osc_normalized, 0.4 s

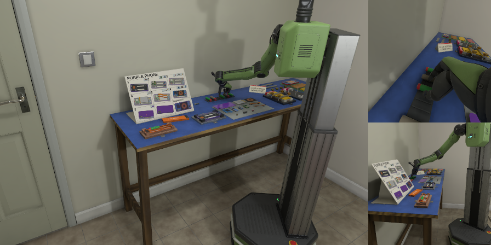R 336 -646 44, 22 -37 -90, -82 -58 4, 19, tips 15 24 125, 15 73 126, 6 43 74, -10 40 66. Base. Camera 472 1301 722, 7 -90 -44, -100 -8 1

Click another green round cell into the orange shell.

[0.000, 0.000, -0.006, 0.007, -0.002, 0.000, 0.59, 0.000, 0.000, 0.000, 0.000, 0.000, 0.000, 0.000, 0.000, 0.000, 0.000, 0.000, 0.000, 0.000, 0.000, 0.000]
